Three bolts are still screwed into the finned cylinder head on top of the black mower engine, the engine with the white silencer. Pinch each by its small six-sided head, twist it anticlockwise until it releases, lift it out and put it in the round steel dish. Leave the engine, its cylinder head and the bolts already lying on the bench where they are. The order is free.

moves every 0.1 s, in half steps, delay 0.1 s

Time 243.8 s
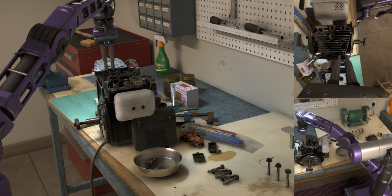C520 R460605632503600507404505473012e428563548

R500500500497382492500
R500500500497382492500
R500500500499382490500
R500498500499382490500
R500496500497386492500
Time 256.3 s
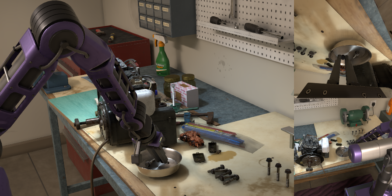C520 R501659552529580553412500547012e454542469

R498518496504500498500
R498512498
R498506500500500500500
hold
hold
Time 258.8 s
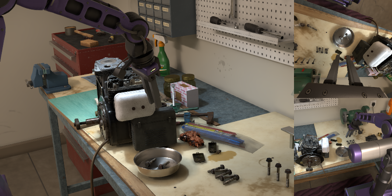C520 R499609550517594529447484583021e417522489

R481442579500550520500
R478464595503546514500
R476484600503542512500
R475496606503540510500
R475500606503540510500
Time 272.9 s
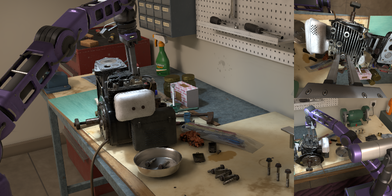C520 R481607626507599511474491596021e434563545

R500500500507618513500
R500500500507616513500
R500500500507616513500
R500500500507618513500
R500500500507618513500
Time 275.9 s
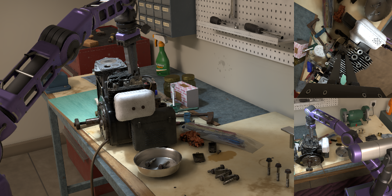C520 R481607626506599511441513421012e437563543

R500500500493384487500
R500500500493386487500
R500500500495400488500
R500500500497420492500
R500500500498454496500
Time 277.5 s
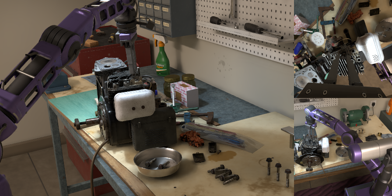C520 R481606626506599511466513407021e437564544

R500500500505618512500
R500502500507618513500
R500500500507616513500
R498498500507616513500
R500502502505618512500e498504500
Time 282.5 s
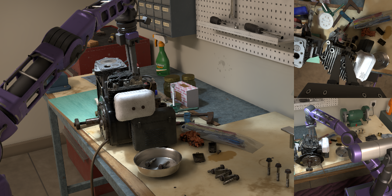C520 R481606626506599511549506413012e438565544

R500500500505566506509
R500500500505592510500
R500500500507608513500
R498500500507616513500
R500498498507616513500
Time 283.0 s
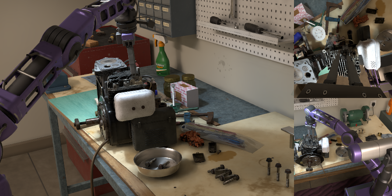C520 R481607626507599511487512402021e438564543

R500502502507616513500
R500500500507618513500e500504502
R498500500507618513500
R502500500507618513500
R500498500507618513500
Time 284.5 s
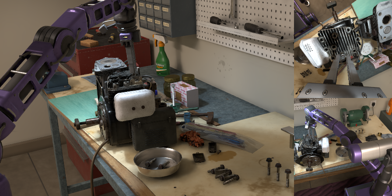C520 R481606626507599511528487595021e434563545

R500500500509616513500
R500500500509618513500
R500500500507612513500
R500498500505582508500
R500500500504546504479
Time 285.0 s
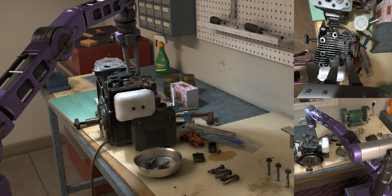C520 R481606626507599511598491520021e432563546

R500500500500508500500
R500500500498476498500
R500502500497434494500
R500502500495400490500
R500502500493386487500
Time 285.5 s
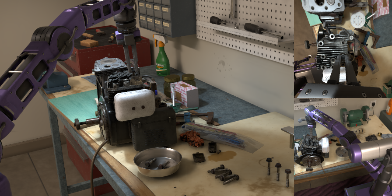C520 R481606626507599512597491523012e432563546

R500502500491384485500
R500502500493384485500
R500502500493382487500
R500504500493382487500
R500504500493382485500
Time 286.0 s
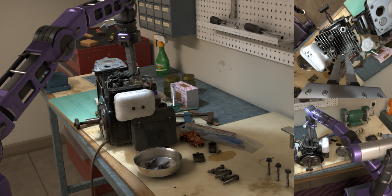C520 R481606626507599512524487596012e434563545

R500504500493382485500
R500504500491384487500
R500504500491384487500
R500502500493382487500
R500502500493382487500
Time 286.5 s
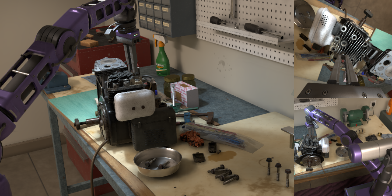C520 R481606626507599511425498566012e435563544

R502502500493384487500
R500502500493382485500
R502502500493382485500
R502502500491382485500
R502502500493384485500
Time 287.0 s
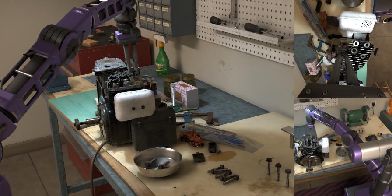C520 R481606626506599512407510464012e437563543

R502502500493384485500
R502502500493382485500
R500502500493382485500
R502500500495386486500
R502500500495400488500
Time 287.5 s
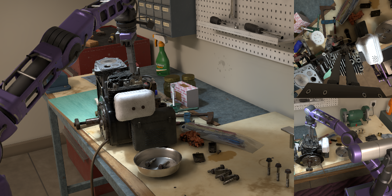C520 R481606626506599511491512401012e438565544

R502500500495420492500
R500500500498454496500
R500500500500484498500
hold
hold
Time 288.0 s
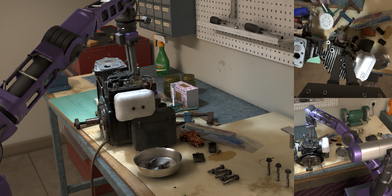C520 R481606626507599512548507413012e438564543

R502500500502532502510
R500500500503566506509
R500500500505592510500
R500498500507608513500
R500500502507616513500
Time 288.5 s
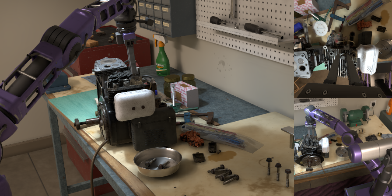C520 R481606626507599511508510401021e438565543

R498498500507618513500
R498500500507616513500
R500500500507616513500
R500502500507618513500
R500502500507618513500
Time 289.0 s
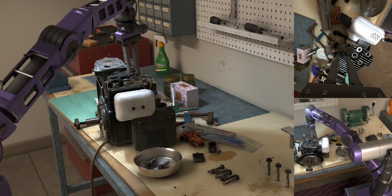C520 R481606626507599512416512447021e436564544

R500498500507616513500
R500500502507616513500
R500502500507618515500
R500500498507618513500
R500500500507616513500
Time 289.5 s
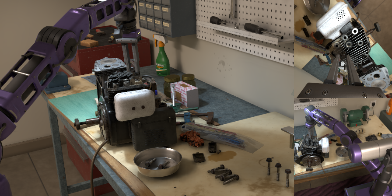C520 R481606626507599511414500551021e435564545

R498498500507616513500
R500500500507618513500
R500502500507618513500
R500500500509618513500
R500500500509618513500
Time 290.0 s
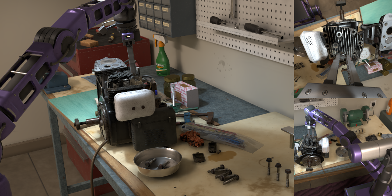C520 R481606626507599511506489599021e433564546

R500500500507616513500
R500500500507616513500
R500500500507618513500
R500498500507612513500e502500500
R500500502505582508500
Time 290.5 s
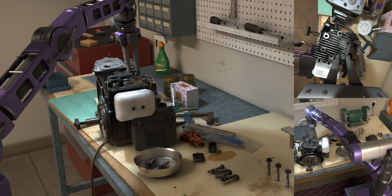C520 R481606626507599511591489539021e432563546

R500500500504546504479
R498500500500508500500
R502500500498476498500
R500500500497434494500
R500502500495400490500
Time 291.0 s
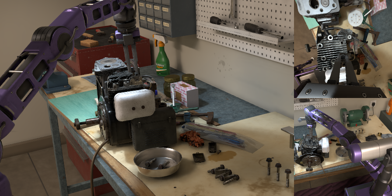C520 R481606626507599511599492508012e432563546

R500502500493386487500
R500502500493384485500
R500502500493384485500
R500502500493382485500
R500502500493382487500
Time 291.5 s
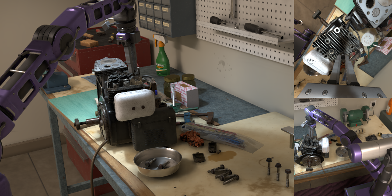C520 R481606626507599512545486588012e433562545

R500502500493382487500
R500502500493382487500
R500502500493384487500
R500502500493384487500
R500502500493382485500
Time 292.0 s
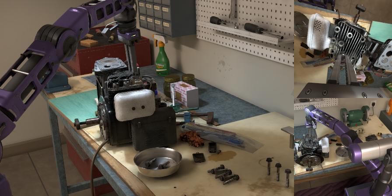C520 R481606626507599512441494580012e435563544

R500502500493382485500
R500502500491384487500
R500502500491384487500
R500502500493382485500
R500502500493382485500
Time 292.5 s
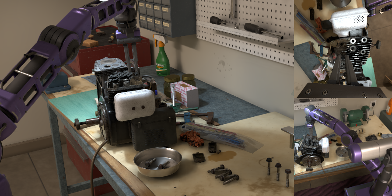C520 R481606626506599511401508485012e437564544

R500502500493382485500
R500502500493382485500
R500502500493384485500
R500502500493384485500
R500500500493386487500
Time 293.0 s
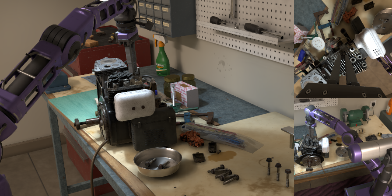C520 R481606626507599511470513406012e438564543

R500500500495398490500
R500500500495420492500
R500500500498454496500
R500500500500484498500
hold
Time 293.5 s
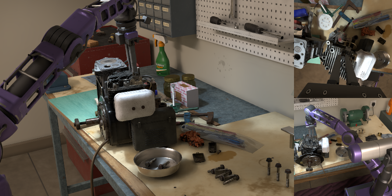C520 R481606626507599511546507411012e439564543

hold
R500500500502532504510
R500500500503566506509
R500500500505592510500
R500498500507608513500
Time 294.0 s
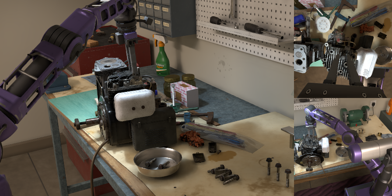C520 R481606626507599511527509404021e438564543

R502500500507616513500
R500500500507616513500
R500500500507616513500
R500500500507618513500
R500500502507618513500
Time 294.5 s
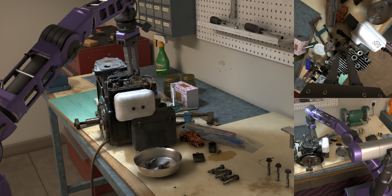C520 R481606626507599512430513430021e437563543

R500500500507618513500
R498500500507616513500
R498500500507616513500
R500500500509618513500
R502500500509618515500
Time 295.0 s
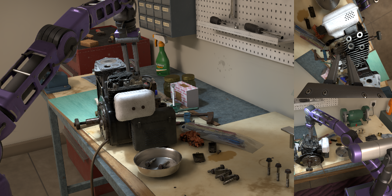C520 R481606626508599511405504531021e435563544

R500498500509616515500
R500502500507616513500
R498498500507618513500
R500500500507618515500
R500500500507618515500
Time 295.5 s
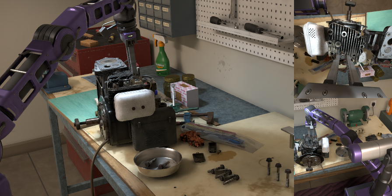C520 R481606626507599512484489598021e433562545

R500500500507616513500
R500500500507616513500
R502500500507618513500
R500500500507618513500
R498500500507612513500
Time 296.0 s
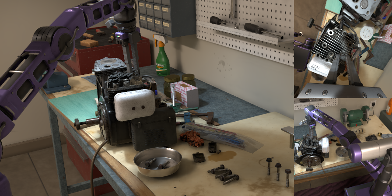C520 R481606626507599511581488558021e432563546

R500500500505582508500
R500502500504546504479
R500500500502508500500
R500500500498476498500
R500500500497434494500
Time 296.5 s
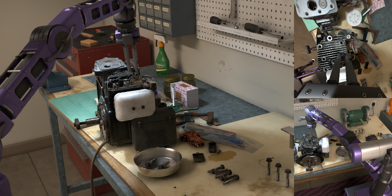C520 R481606626507599512600492501012e431562546

R500502500495400490500
R500502500493386485500
R500502500491384485500
R500502500493382485500e510500497
R500502500493382487500
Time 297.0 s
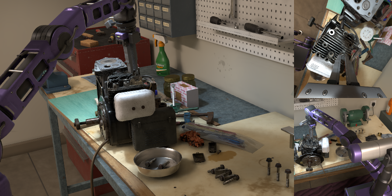C520 R481606626507599512563487577012e433562545

R500502500493382485500
R500502500493384485500
R500502500493384487500
R500502500491382487500
R500502500493382485500
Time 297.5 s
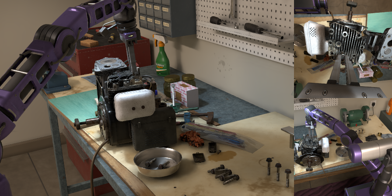C520 R481606626507599512460492591012e434562544

R500502500493384487500
R500502500491384487500
R500502500491382485500
R500502500493382485500
R500502500493382485500
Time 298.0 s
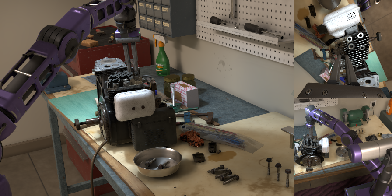C520 R481606626507599512400506506012e436563544

R500502500493384485500
R500502500493384485500
R500502500493382485500
R500502500493382485500
R500502500493382485500
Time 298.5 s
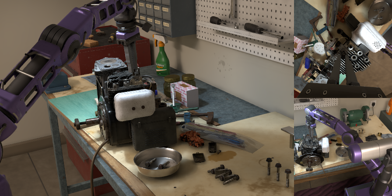C520 R481606626507599512450514415012e437563543

R500500500493386485500
R500500500493400487500
R500500500495420492500
R500500500498454496500
R500500500500484498500
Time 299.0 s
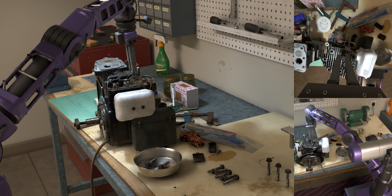C520 R481606626507599511542507410012e438564543

hold
hold
R500500500502532504510
R500500500503566508509
R500500500505592510500
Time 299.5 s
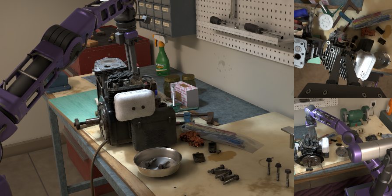C520 R481606626507599512540508409022e438564543

R500500500507608511500
R500498500507616513500
R500498500507616513500
R500502500507616513500
R500500500507616513500
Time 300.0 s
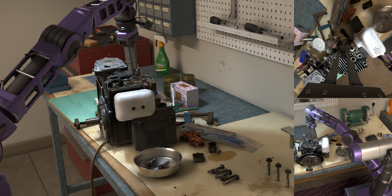C520 R481605626507599512446514417021e437563543

R500500500507618515500
R500500500507618515500
R500500500507618513500
R500500500507618513500
R500500500507616513500
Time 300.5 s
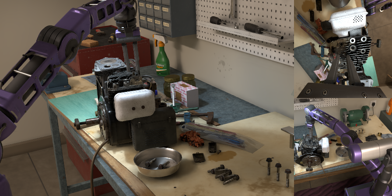C520 R481605626507599511401506510021e436564544

R500500500507616513500
R498500500509618513500
R500500500509618513500
R500498500507616513500
R500502502507616515500
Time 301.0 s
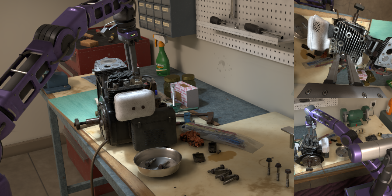C520 R481605626508599512463492593021e434562544

R500500500509618515500
R500500498507618513500e500496496
R500500500507616513500
R502500502507616513500
R500498500507618513500
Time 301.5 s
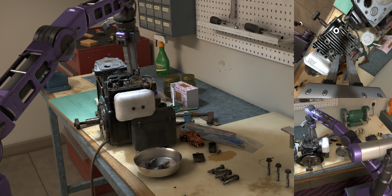C520 R481606626507599511566487574021e433562545

R498502500507612513500
R500500500507582509500
R500500500504546504479
R500500500500508500500
R500500500498476498500
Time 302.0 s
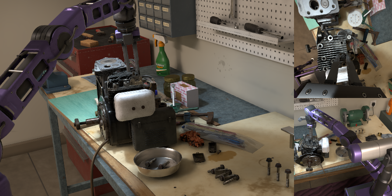C520 R481605626507599512600492501013e432562545

R500502500497434494500
R500502500493400489500
R500502500493386487500
R500504500493384485500
R500504500493382485500
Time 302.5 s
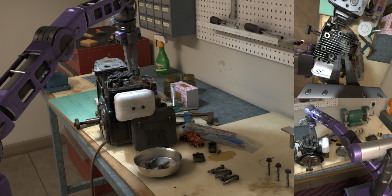C520 R481605626506599512578488561012e433563545

R500504500491382485500
R500504500491384487500
R500504500493384487500
R500504500493382487500
R500504500493382485500
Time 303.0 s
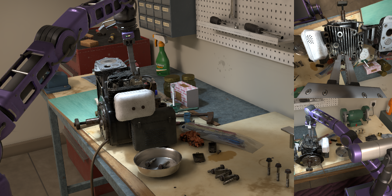C520 R481605626507599512481490598012e435563544

R500504500491382485500
R500504500491382487500
R500504500491384487500
R500504500493384487500
R500502500493382485500
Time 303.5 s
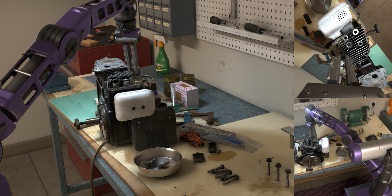C520 R481605626507599512404503528012e436563544

R500502500491382485500
R500502500491384485500
R500502500493384485500
R500502500493382485500
R500502500493382485500
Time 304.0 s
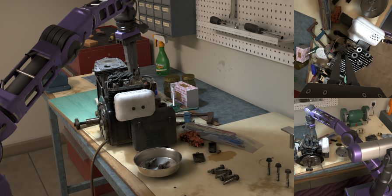C520 R481605626507599512432513428012e437563543

R500502500493382485500
R500502500493386487500
R500500500493400489500
R500500500495420492500
R500500500499454494500
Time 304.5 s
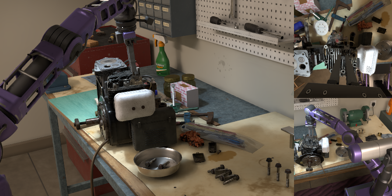C520 R481605626507599511529509405012e438564543

R500500500500484498500
hold
R500500500500500500500
R500500500500504500510
R500500500502532504509
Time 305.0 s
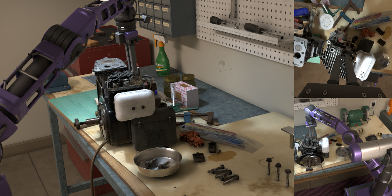C520 R481605626507599512548507413012e439564542

R500500500503564508500
R500500500505590510500
R500500500507608511500
R500500500507616513500
R500500500507616513500
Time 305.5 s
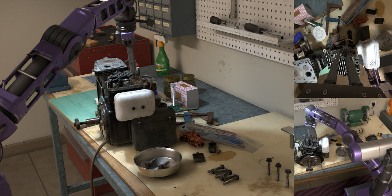C520 R481605626507599512487513402021e438563543

R500502500507616513500
R498498500507618513500
R500500500507618515500
R500502500507618515500
R500500498509616513500
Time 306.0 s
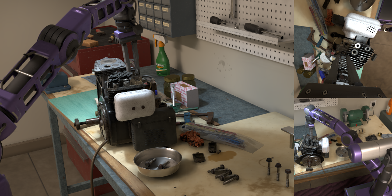C520 R481605626507599511406511467021e436563544

R500498500507616513500
R500498500507618513500
R500502502507618513500
R500500498509618513500
R500500500509616515500
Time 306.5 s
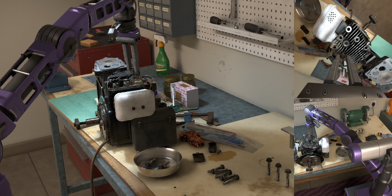C520 R481605626508599511427498569021e435563544

R500498502507616515500
R500500502507618513500
R500502500507618513500
R500498498509616513500
R500500500507616513500
